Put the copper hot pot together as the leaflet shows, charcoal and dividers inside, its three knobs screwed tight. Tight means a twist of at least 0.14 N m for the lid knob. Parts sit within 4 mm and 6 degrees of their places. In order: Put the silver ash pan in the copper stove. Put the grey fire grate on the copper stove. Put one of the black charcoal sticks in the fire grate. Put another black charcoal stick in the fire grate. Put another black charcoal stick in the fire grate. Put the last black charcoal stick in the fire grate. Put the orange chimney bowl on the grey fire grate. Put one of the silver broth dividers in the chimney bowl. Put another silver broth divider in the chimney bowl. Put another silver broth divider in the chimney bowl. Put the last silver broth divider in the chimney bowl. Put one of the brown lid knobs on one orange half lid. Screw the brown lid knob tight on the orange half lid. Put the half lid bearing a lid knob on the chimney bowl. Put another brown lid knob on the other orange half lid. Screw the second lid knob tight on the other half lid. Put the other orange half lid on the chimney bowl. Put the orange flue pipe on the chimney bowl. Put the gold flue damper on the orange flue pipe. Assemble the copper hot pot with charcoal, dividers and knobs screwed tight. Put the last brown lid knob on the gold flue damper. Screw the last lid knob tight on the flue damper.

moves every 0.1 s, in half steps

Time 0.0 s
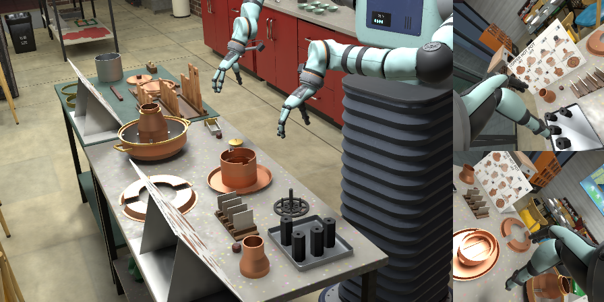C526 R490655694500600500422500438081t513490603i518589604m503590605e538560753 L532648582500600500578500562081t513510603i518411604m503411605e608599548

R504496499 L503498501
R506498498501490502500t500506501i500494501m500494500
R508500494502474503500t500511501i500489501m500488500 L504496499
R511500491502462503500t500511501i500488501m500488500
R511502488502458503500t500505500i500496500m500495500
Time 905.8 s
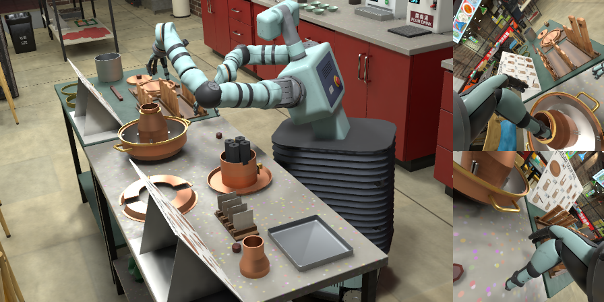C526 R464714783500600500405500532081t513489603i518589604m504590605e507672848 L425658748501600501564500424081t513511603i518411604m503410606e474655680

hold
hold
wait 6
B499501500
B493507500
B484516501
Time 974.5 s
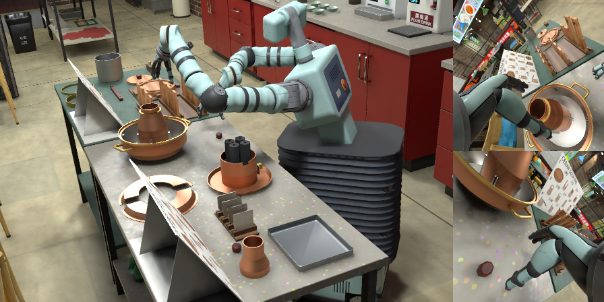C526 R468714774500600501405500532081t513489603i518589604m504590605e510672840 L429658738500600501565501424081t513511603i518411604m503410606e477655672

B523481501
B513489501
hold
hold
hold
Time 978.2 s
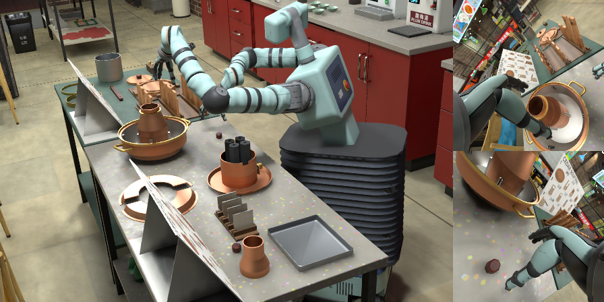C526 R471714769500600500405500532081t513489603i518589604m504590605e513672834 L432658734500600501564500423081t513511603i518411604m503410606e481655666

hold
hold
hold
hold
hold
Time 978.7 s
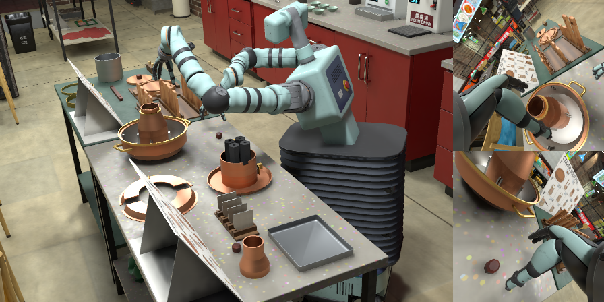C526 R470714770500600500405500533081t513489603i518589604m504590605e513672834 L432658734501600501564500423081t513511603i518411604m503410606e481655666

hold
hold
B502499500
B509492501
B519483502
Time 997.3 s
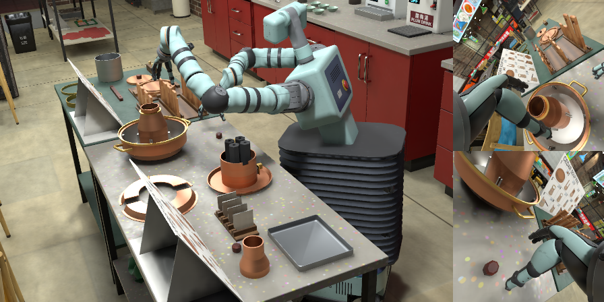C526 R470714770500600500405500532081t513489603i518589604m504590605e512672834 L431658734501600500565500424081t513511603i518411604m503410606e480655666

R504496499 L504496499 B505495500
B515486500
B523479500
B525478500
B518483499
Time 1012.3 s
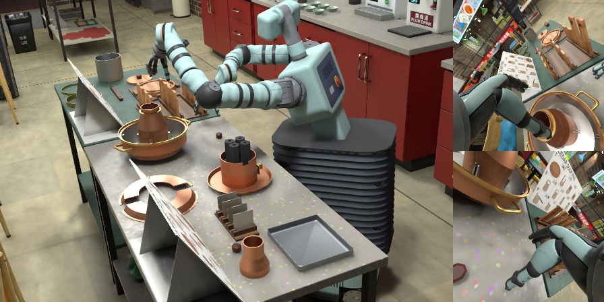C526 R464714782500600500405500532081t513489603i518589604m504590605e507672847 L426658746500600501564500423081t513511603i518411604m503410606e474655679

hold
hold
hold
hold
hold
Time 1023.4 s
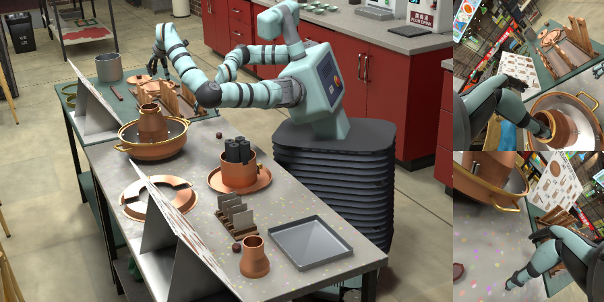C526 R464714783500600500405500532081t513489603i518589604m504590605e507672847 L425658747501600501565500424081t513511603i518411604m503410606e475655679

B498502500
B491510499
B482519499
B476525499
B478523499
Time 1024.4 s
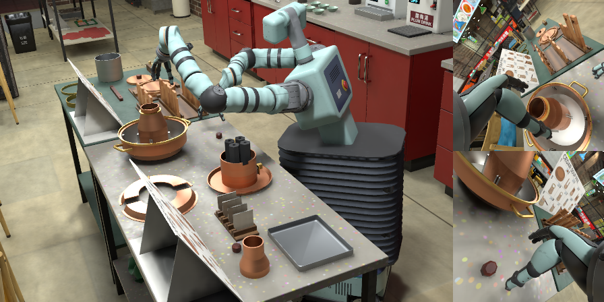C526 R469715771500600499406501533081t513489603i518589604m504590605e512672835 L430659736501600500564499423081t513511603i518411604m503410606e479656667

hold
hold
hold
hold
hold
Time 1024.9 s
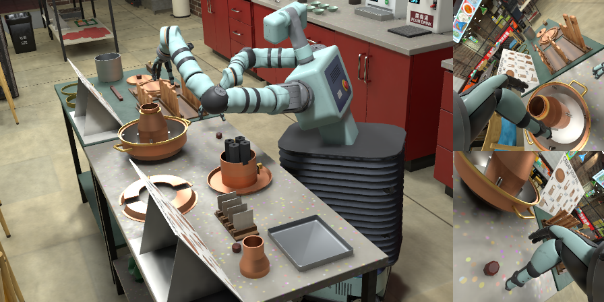C526 R470714770500600500405500533081t513489603i518589604m504590605e512672834 L430658734501600500564500423081t513511603i518411604m503410606e479655666

hold
hold
hold
B501499500
B509492500
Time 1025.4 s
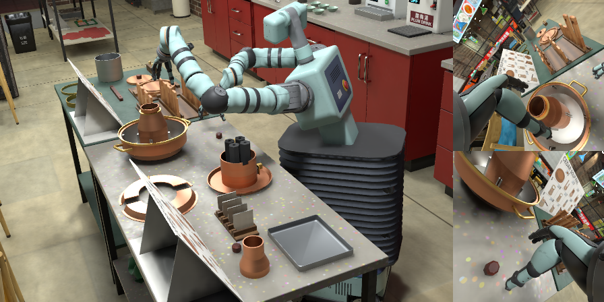C526 R470714769500600500405500533081t513489603i518589604m504590605e512672834 L431658734501600501564500423081t513511603i518411604m503410606e479655666

B519482500
B525476500
B523477499
B515485499
hold
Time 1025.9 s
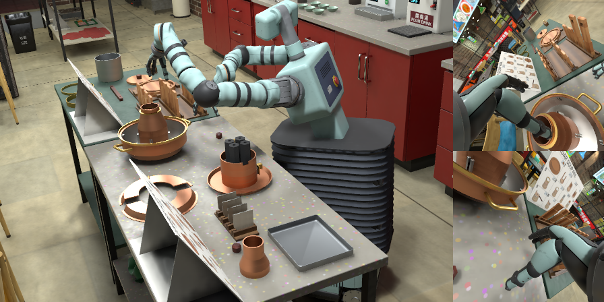C526 R463715785501600499406501533081t513489603i518589604m504590605e506672848 L424659750501600500564499423081t513511603i518411604m503410606e473655680

hold
hold
hold
hold
hold
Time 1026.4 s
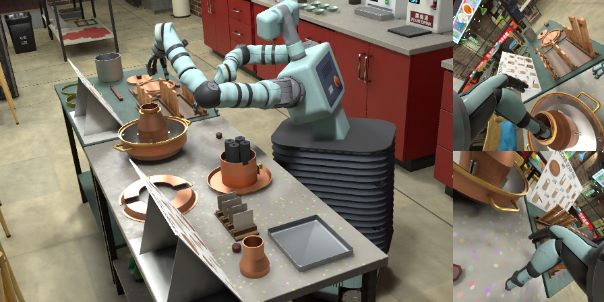C526 R464714783500600500406500533081t513489603i518589604m504590605e507672848 L425658748501600501564500423081t513511603i518411604m503410606e473655680

hold
hold
hold
hold
hold
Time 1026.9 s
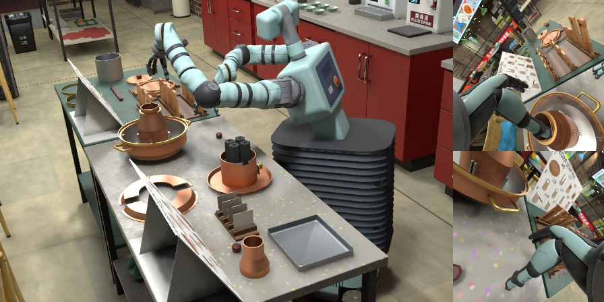C526 R464714783500600500405500533081t513489603i518589604m504590605e506672848 L425658748501600501564500423081t513511603i518411604m503410606e473655680

hold
hold
hold
hold
hold
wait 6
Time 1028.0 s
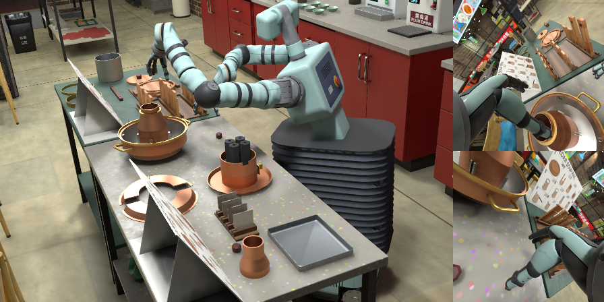C526 R464714783500600500406500533081t513489603i518589604m504590605e506672848 L425658748501600501564500423081t513511603i518411604m503410606e473655680

B498502500
B490509501
B481519502
B476524502
B478521502
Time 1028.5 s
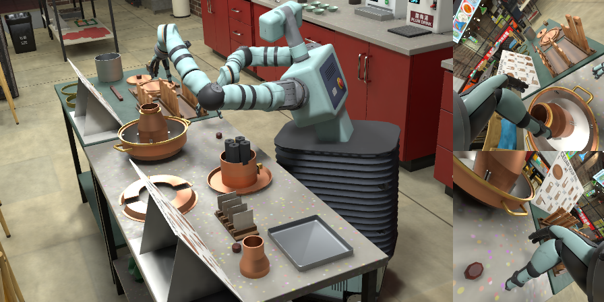C526 R468714774500600500405500532081t513489603i518589604m504590605e510672838 L429658738500600500564500424081t513511603i518411604m503410606e478655670

B487512501
hold
hold
hold
hold
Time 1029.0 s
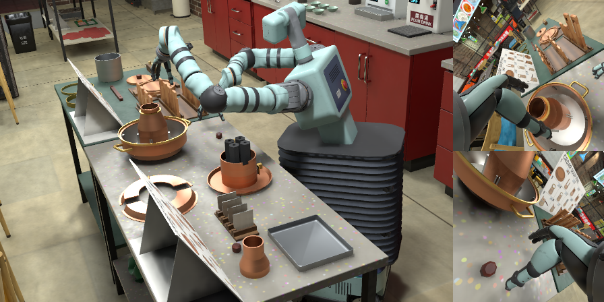C526 R469715771500600499405501532081t513489603i518589604m504590605e512672835 L430659736501600500564499424081t513511603i518411604m503410606e479656667

hold
hold
hold
R501498504
hold
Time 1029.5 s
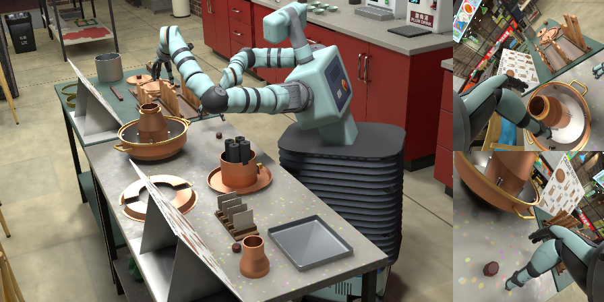C526 R469714770500600500405500532081t513489603i518589604m504590605e512672834 L430658734501600500565500424081t513511603i518411604m503410606e480655666

hold
B501499500
B508493500
B518483500
B524477500
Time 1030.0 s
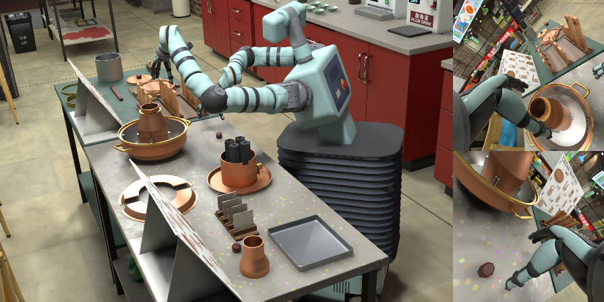C526 R468713773500600501405500532081t513489603i518589604m504590605e510672839 L429658737500600501565501424081t513511603i518411604m503410606e477655671

B522478500
B513486500
hold
hold
hold
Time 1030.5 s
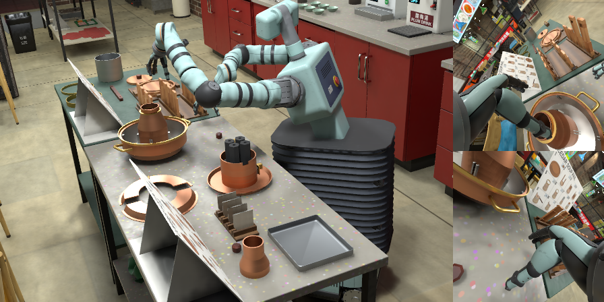C526 R464714783500600500405500532081t513489603i518589604m504590605e506672847 L425658748500600500565500424081t513511603i518411604m503410606e475655679

hold
hold
hold
hold
L507494496
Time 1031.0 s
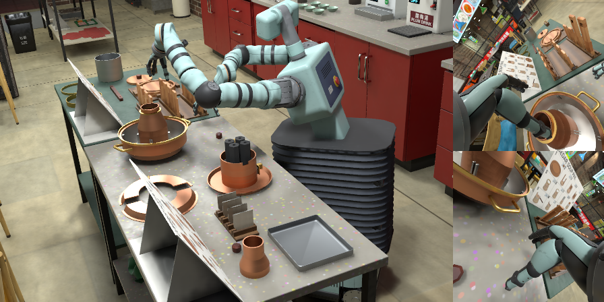C526 R464714782500600500405500532081t513489603i518589604m504590605e506672847 L425658747501600500565500424081t513511603i518411604m503410606e474655679

hold
hold
hold
hold
hold
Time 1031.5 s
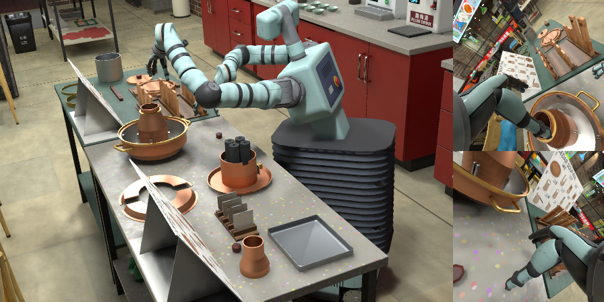C526 R464714782500600500405500532081t513489603i518589604m504590605e506672847 L425658747501600500565500424081t513511603i518411604m503410606e474655679

hold
hold
hold
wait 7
B499502500
B492509500
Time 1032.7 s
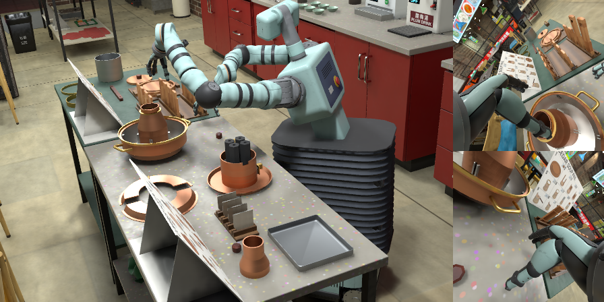C526 R464714782500600500405500532081t513489603i518589604m504590605e506672847 L425658747501600500565500424081t513511603i518411604m503410606e474655679

B482519500
B476526501
B477525501
B485517500
hold
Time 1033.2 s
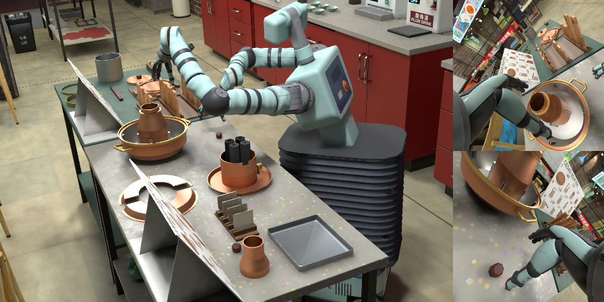C526 R470713765500600501405499532081t513489603i518589604m504590605e511672832 L431658729500600502565501424081t513511603i518411604m503410606e480655664

hold
hold
hold
hold
hold
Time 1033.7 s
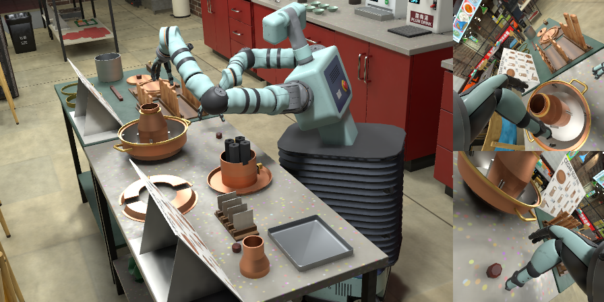C526 R469714767500600500405500532081t513489603i518589604m504590605e511672832 L430658732500600501565500424081t513511603i518411604m503410606e480655664

hold
hold
hold
hold
hold
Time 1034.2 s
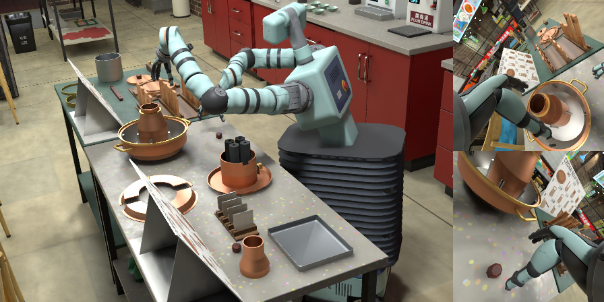C526 R469714768500600500405500532081t513489603i518589604m504590605e511672832 L430658732501600500565500424081t513511603i518411604m503410606e480655664

hold
B501499500
B507492500
B517481499
B524474498
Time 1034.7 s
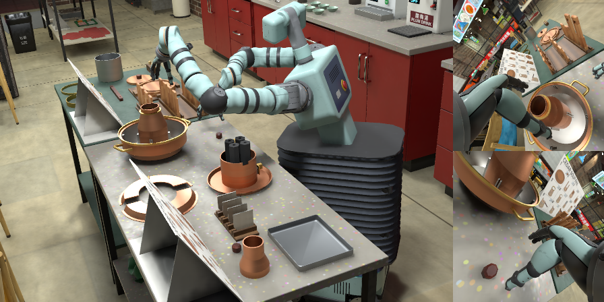C526 R468713771500600501405500532081t513489603i518589604m504590605e510672838 L429658735500600501565501424081t513511603i518411604m503410606e477655670

B524474498
B517481499
hold
hold
hold
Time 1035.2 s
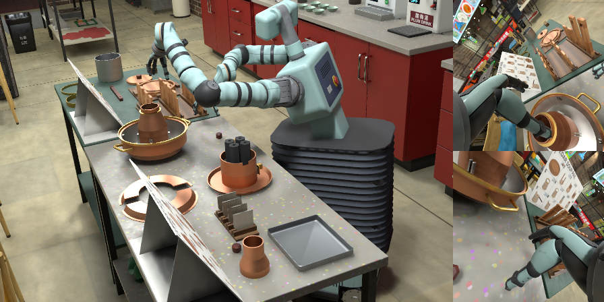C526 R464714783500600500405500532081t513489603i518589604m504590605e506672848 L425658748500600501564500423081t513511603i518411604m503410606e474655679

hold
hold
hold
hold
hold
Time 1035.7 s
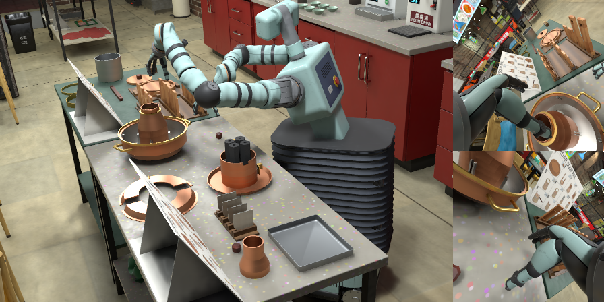C526 R464714783500600500405500533081t513489603i518589604m504590605e506672848 L425658748501600500564500423081t513511603i518411604m503410606e474655680

hold
hold
hold
hold
hold
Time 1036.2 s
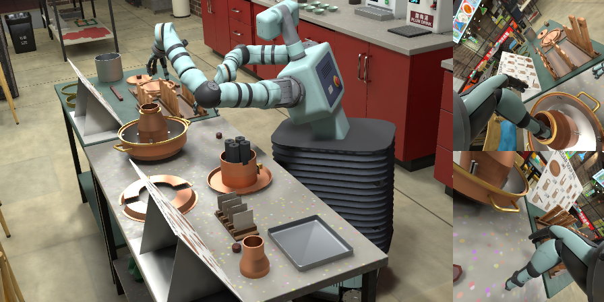C526 R464714783500600500405500532081t513489603i518589604m504590605e506672848 L425658748501600500564500423081t513511603i518411604m503410606e474655680

hold
hold
hold
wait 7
B496504500
B487512500
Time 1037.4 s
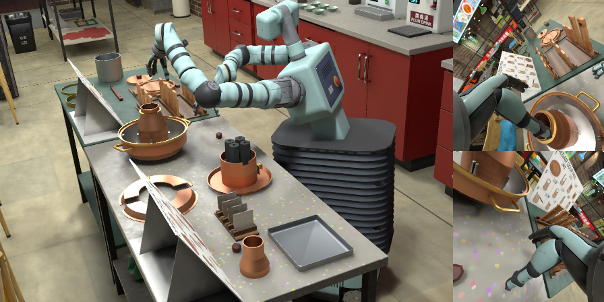C526 R464714782500600499405501532081t513489603i518589604m504590605e507672847 L425659747501600500564499423081t513511603i518411604m503410606e474655679

B477521500
B473525500
B476522500
B486512500
hold
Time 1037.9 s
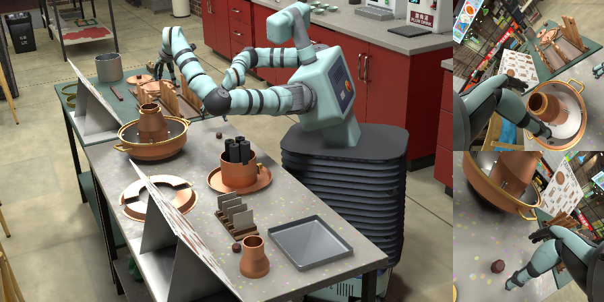C526 R471713766500600501405499532081t513489603i518589604m504590605e513672833 L433658731500600501564501423081t513511603i518411604m503410606e481655665

hold
hold
hold
hold
hold
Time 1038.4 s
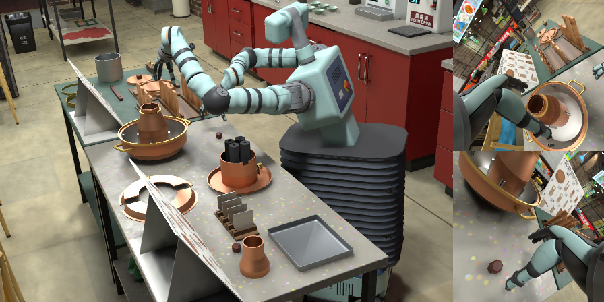C526 R471714768500600500405500532081t513489603i518589604m504590605e513672833 L432658732500600501564500423081t513511603i518411604m503410606e481655665

hold
hold
hold
hold
L504496499
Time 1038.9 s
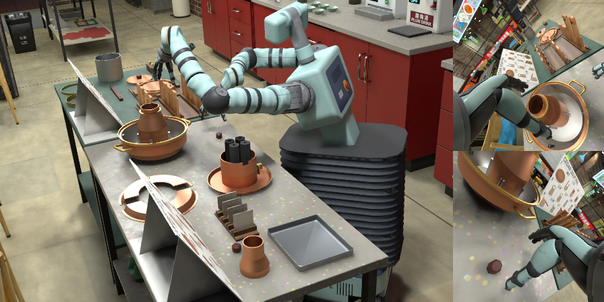C526 R471714768500600500405500533081t513489603i518589604m504590605e513672833 L432658733501600501564500423081t513511603i518411604m503410606e481655665

hold
hold
B505495500
B516486500
B525478500
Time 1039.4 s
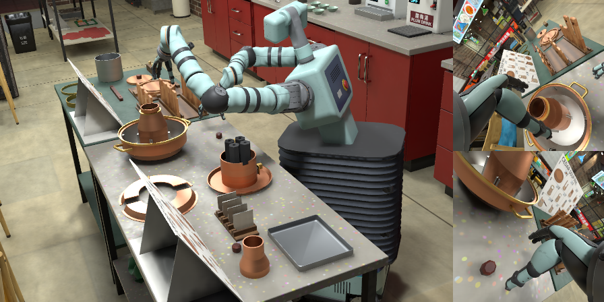C526 R469713773500600501405500532081t513489603i518589604m504590605e511672837 L430658737500600501564501423081t513511603i518411604m503410606e479655669

B528475499
B523479499
B512489500
hold
hold
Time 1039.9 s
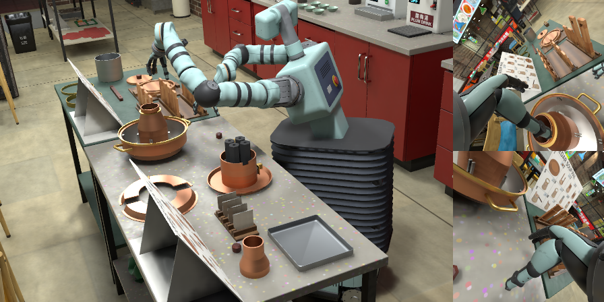C526 R464714783500600500405500532081t513489603i518589604m504590605e506672848 L425658748500600501564500423081t513511603i518411604m503410606e474655680

hold
hold
hold
hold
hold
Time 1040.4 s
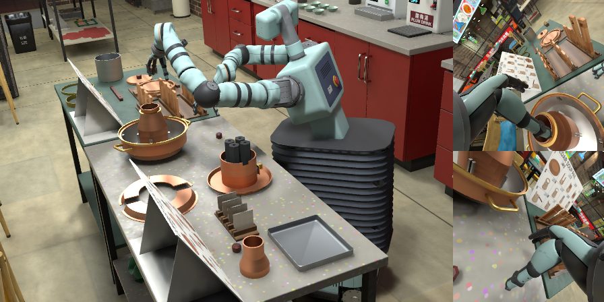C526 R463714784500600500405500533081t513489603i518589604m504590605e506672848 L424658749501600500564500423081t513511603i518411604m503410606e473655680

hold
hold
hold
hold
hold
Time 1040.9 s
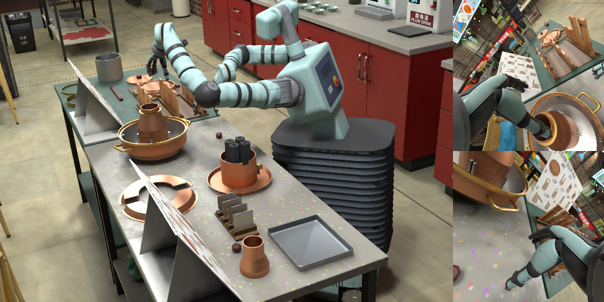C526 R463714784500600500405500533081t513489603i518589604m504590605e506672848 L424658748501600500564500423081t513511603i518411604m503410606e473655680

hold
hold
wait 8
B499501500
B492508500
B482518501
